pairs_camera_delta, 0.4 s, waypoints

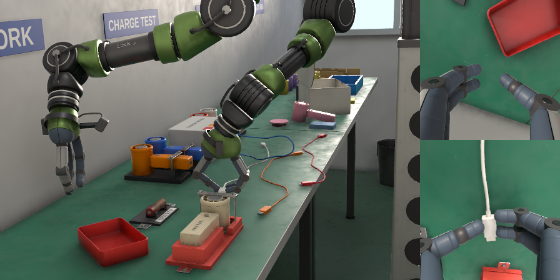R 30 122 1317, 4 97 24, 99 -1 -12, 12, tips 0 -15 127, 12 14 130, -12 14 130. L -276 85 1140, 6 97 25, -1 25 -97, 24, tips 0 21 146, 12 -20 146, -12 -21 147. Base. Camera 1263, -5 -97 -24

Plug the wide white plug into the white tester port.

R: position x=+11 y=-54 z=+51 rotation rx=+0.8 ry=+14.8 rz=+3.4 grip=-12 thumb thumb_x=+0 thumb_y=+8 thumb_z=-4 index index_x=+0 index_y=-7 index_z=-3 middle middle_x=+0 middle_y=-7 middle_z=-3 | L: position x=+1 y=+0 z=+0 rotation rx=-0.1 ry=+0.0 rz=+0.0 grip=+1 thumb thumb_x=+0 thumb_y=-1 thumb_z=+0 index index_x=+0 index_y=+0 index_z=+1 middle middle_x=+0 middle_y=+0 middle_z=+0 | base forward=+0 left=+0 turn_left=+0.0
